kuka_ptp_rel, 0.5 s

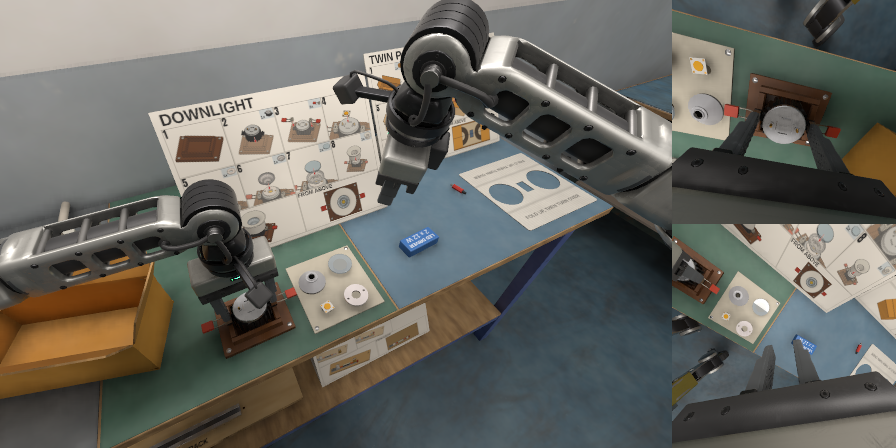R joints 76 21 -66 100 -114 100 -10, 475 -31 1022, 28 11 -95, 95 -16 26, 26. L joints 49 48 -67 118 -118 94 -84, 360 180 850, 0 0 -100, -53 85 0, 68. Torso joints 431. Base. Head 6 46. Camera 120 8 1305, 69 7 -72, 11 -99 0

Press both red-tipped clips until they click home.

R: PTP_REL {A1 0.09, A2 -0.37, A3 -0.11, A4 -0.82, A5 -0.01, A6 -0.10, A7 -0.37}
L: PTP_REL {A1 -2.66, A2 1.50, A3 -0.28, A4 -0.85, A5 -2.04, A6 -5.32, A7 -1.78}
